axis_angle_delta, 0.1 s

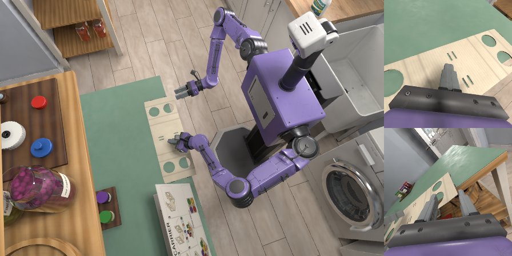R 421 -319 812, 97 1 -25, -11 -87 -48, 50. L 532 -47 814, 63 -45 -64, -58 -81 0, 0. Base. Camera 574 371 2039, -13 -35 -93, -96 29 3

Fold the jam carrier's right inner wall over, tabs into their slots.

right position: -1.8 0.0 -1.7; rotation: 0.74 -0.66 -0.12 17.0
left position: -0.1 0.0 -1.2; rotation: -0.46 -0.69 -0.55 0.1
base: 0.0 0.0 0.0
